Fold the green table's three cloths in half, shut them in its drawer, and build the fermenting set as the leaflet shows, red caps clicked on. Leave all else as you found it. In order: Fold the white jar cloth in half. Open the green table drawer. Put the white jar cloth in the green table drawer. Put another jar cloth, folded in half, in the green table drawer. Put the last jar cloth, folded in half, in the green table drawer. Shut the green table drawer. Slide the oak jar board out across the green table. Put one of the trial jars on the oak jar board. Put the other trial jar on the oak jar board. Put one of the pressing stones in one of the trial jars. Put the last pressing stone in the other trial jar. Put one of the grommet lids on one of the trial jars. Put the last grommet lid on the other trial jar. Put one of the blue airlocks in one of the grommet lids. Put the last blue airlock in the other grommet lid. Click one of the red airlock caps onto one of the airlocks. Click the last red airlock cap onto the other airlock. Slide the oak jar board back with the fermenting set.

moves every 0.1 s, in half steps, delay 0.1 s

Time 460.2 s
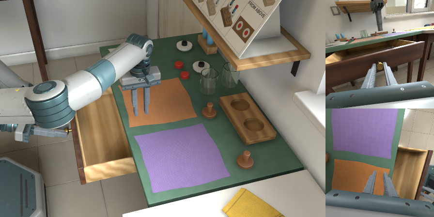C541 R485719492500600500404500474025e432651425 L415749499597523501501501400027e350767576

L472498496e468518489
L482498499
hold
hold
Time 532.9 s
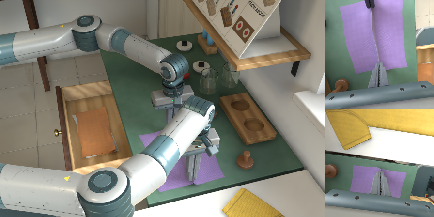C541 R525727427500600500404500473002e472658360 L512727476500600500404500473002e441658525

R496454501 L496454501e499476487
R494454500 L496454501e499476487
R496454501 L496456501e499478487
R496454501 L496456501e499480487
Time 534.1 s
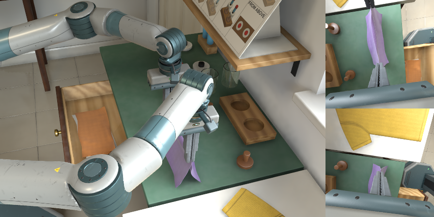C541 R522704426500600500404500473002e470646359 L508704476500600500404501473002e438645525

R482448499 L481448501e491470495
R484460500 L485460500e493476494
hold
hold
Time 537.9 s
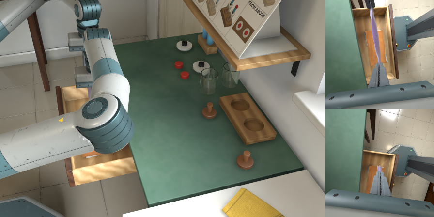C541 R449704473489599496404489474002e471635391 L435704522489599496404488473002e391645591

R437534518500500506500 L439532516500500506500e461520529
R448540502 L449538504e476522518
R453542497501500504500 L453540497499500504500
R454542495 L454542495499500504500
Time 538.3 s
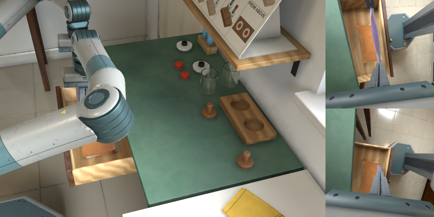C541 R438709477486599496405486474002e471637398 L425709526486599496405486473002e384649597

R453540497499500504500 L454542495499502504500
R454542495 L454540495499500504500
R456542494499500504500e503520518 L456540494499500504500
R466540495e505520512 L464538494
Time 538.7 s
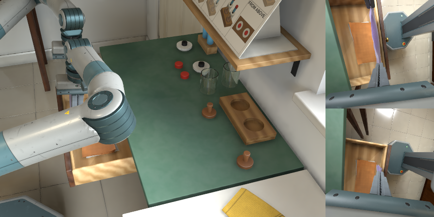C541 R431716477485599495405484474002e471640401 L418716526484599496405484474002e381653599

R478536496e504516509 L476536495
R487534496e504518507 L485534496
R489534495e504520507 L488534497
R491534495 L490534497
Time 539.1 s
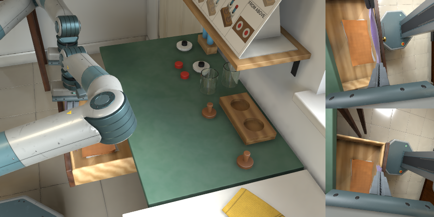C541 R427722476484599495405483474002e472643403 L413722526483598495405483474002e379656600

R493532496 L493532496
R501526498 L501526498
R510520501 L510518501
R516514502 L516512502
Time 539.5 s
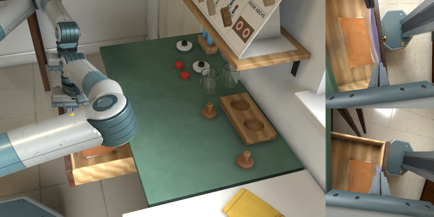C541 R426728476484599495405483474002e473646404 L412728525483598495405482474002e379660601

R520510503 L520510503
R520508503 L520508503
R520508503 L520508503
R520508503 L520508503
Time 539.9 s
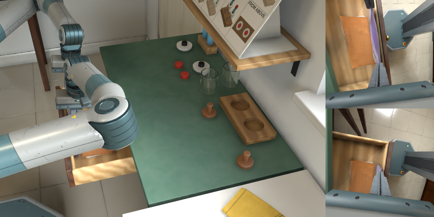C541 R429730477483598495405483474002e473648404 L415730526483598495405482474002e380660600

R522508504 L522510504
R524512505 L524512505501500498500
R528518506501500498500 L528516506
R529522506 L529520506e512504495
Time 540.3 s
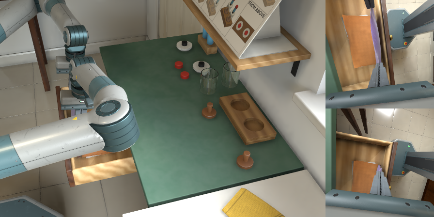C541 R432731478483598495405483474002e474650403 L419732527483598495405482474002e382662600

R531522507 L531522507501500498500e514506494
R531522507501500496500 L533522507501500496500
R533522507 L531522507
R531524507 L531522507501500496500
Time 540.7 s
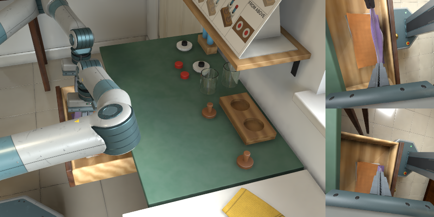C541 R438735479484599495405483474002e474652403 L424735529484599495405483474002e384663599

R531524507 L531524507
R531526507501500498500 L531526507
R531526507501500496500 L531526509501500496500
R531526507 L531526509
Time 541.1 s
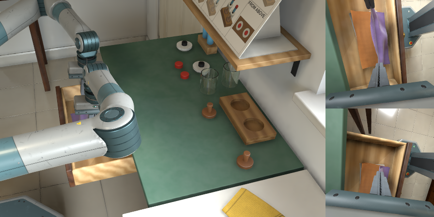C541 R443739481485599495405484474002e475655403 L429739530485599495405484474002e386665598

R529526506 L529526508
R529526506503500497500 L528524506
R528524506 L528524506503500497500
R526522505501500496500 L526522505
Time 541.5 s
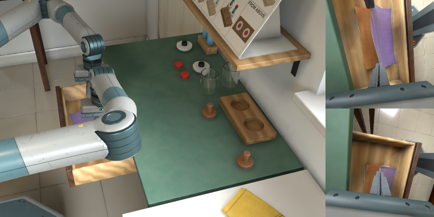C541 R448744482487599496405486474002e475658404 L434744532486599496405486474002e387667598

R524522505501500496500 L524522505501500496500
R524522505501500496500 L524522505501500496500
R524522505501500496500 L524522505501500496500
R524522505 L524522505501500496500
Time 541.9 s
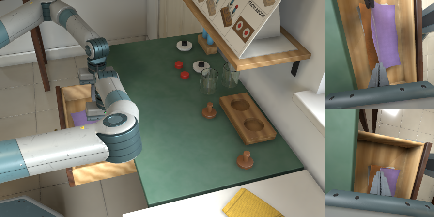C541 R452748483488599496404488474002e475661404 L438748532488599496404487474002e389669597

R522522504501500496500 L524522505501500496500
R516516502
hold
hold
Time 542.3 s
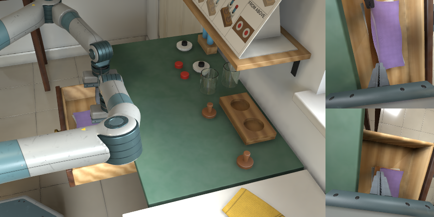C541 R456752484490599497404490474002e475663405 L442752534490599497404489474002e391671596

L500498500
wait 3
L499498498
R499498496 L500498494
hold
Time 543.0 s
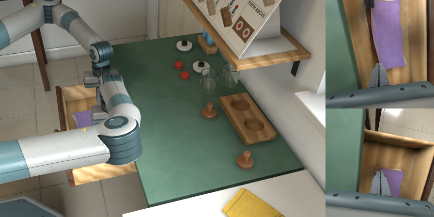C541 R456752484490599497404490474002e475663405 L442752534490599497404489474002e391672596

hold
hold
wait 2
R499498498500500500510 L499496498501500498510
R499498498501500498522 L499496498501500498522
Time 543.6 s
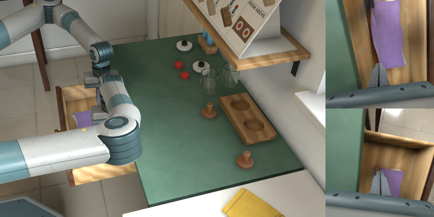C541 R456752484490599497404490474002e475663405 L442752533490599497404489474002e391672596

hold
R499496498501500496500 L499496498501500496500
R497488497501500496500 L497488497
R495480496502500494500 L495480496502500494500
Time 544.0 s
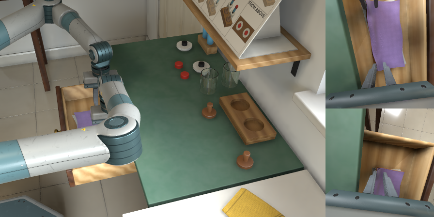C541 R456752484491600497404491474024e475663405 L442752533491600497404491474024e391671596

R495472496504500495500 L492472498502500494500
R495470496504500495500 L492470498502500494500e493478502
R494468498502500494500e496472499 L494468498502500494500e495480503
R492466498502500494500 L495464496502500494500
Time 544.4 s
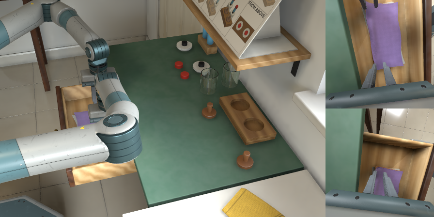C541 R456748484494600498404494473024e475660404 L442748533494600498404494474024e389670597

R492446498502500494500 L493446496502500494500
R491426495502500494500 L491426495502500494500
R491410495502500494500 L491410495502500494500
R491408495502500494500 L491408495504500495500
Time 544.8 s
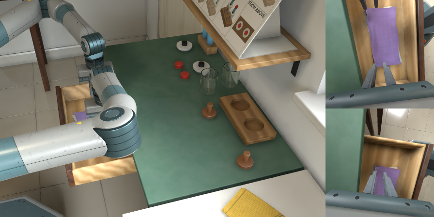C541 R455741483497600499404497473024e474654403 L441741533497600499404497473024e387665597

R493432496 L493430496
R497460497
L499484498500500500500
hold
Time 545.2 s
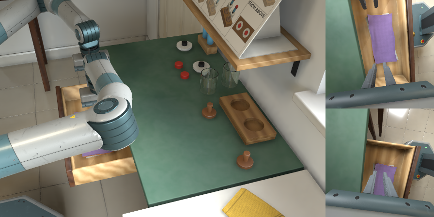C541 R454729483500600500404500473024e473646402 L440729532500600500404500473024e386660598

hold
hold
R515492469500500500507 L487496473500500500497
R534486439500500500513 L477496450e525486484
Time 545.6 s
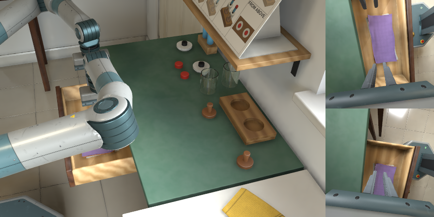C541 R454729483500600500404500473028e473646401 L440729532500600500404500473023e386660598

R549480414 L467496431500500500496e535486479
R554476403500500500507 L463494423500500500493
R555476401e498494396 L459496422
R554476403500500500506e493494398 L459496422500500500496
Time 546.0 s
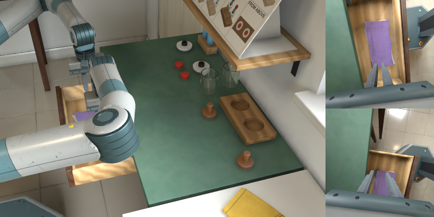C541 R460726472500600500404500474044e474645389 L436728524500600500404500473014e390658595

R554478403e489496397 L460496420
R554478403500500500508e486498401 L461496418
R558480410 L458500413499500502500
R562480420498500499507 L453504408
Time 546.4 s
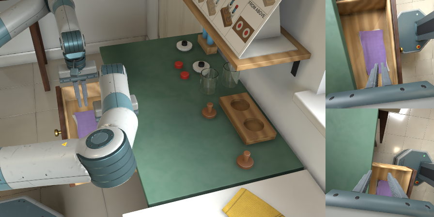C541 R469723457500600500404500473058e472644373 L430728511500600500404500473010e398656590

R564482427 L448510402499500504500
R566482429498500499507 L447512400499500504496
R565482431 L447512400
R565482431501500498508 L447512400497500503495
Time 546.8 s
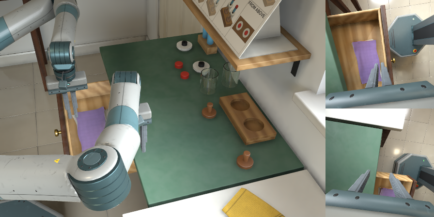C541 R481720444500600500404500473072e469645358 L422730494499600500404499473002e414654576

R565482431 L447512400
R561484436501500498507 L450514405497500503500
R555486451e491500475 L462522429499500502500e556506424
R546490469498500499506 L477532456500500500500
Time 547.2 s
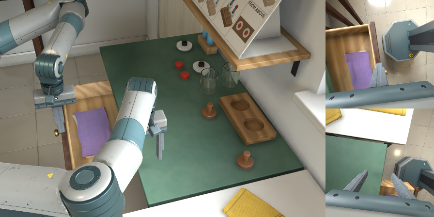C541 R491717433500600501404500473087e467647351 L414732479498600499404498473000e425654561

R537490485 L489540480501500496500
R533492493498500499507 L494544490500500494500
R533492495 L496544493500500494500
R529494494 L496542493500500494500
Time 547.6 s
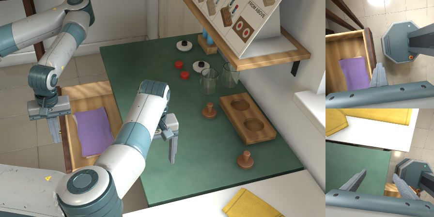C541 R497716430500600500404500473100e467646351 L412737475499600500404499473000e429657557

R522494496 L497530495
hold
hold
hold
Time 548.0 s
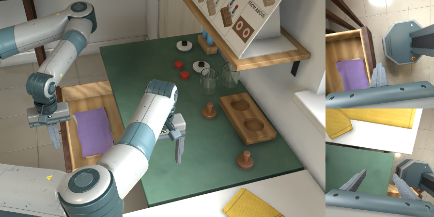C541 R502716429500600500404500473100e467646351 L412743474501600500404501473000e430661554

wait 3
L498500501
R497498503 L497500503
hold
hold
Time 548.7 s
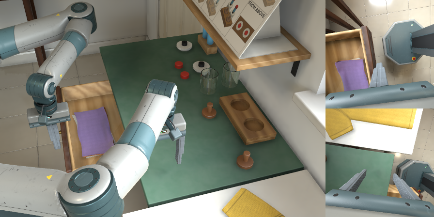C541 R502716429500600500404500473100e467646352 L412743474502600500404502473000e430661555

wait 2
L506502502501500496500
L512504503502500492500
L517504505503500488500
L521504508504500487500
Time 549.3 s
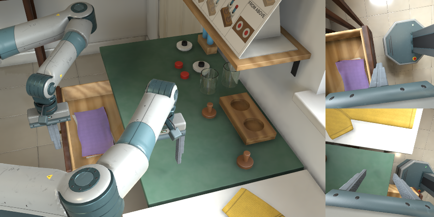C541 R502716430500600500404500473100e468646352 L413744474504600501404504473000e431661554

L534504512505500483500
L553506517506500479500
R498498501 L567506521507500475500
L575508523508500473500
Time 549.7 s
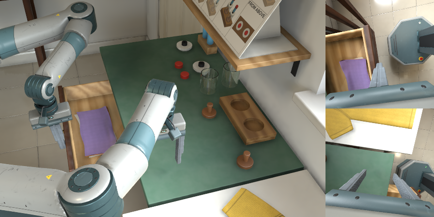C541 R501716429500600500404500473100e468646352 L417744476511599503404512474000e431661554

L577506522508500473500
L575506521508500473500
L573506520509500469500
L573506520510500465500
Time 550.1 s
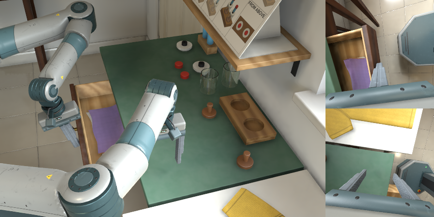C541 R501716430500600500404500473100e468646352 L429746479525597507407526474000e430661555

L571506520510500463500
L569504519511500461500
L569504519511500461500e511510482
L569504519511500461500
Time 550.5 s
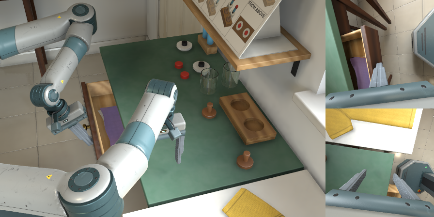C541 R501716430500600500404500473100e468646352 L441747482543589512414545476000e431662553

L567504521511500460500
L563504520512500458500
L561504519512500458500
L560504517512500458500
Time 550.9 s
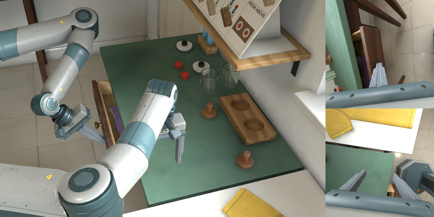C541 R501716429500600500404500473100e468646352 L452747485562577517426564480000e434665549

L560504517512500458500
L558504516510500457500e515534469
Re503504505 L552502515508500463500e511528474
L546502513509500469500
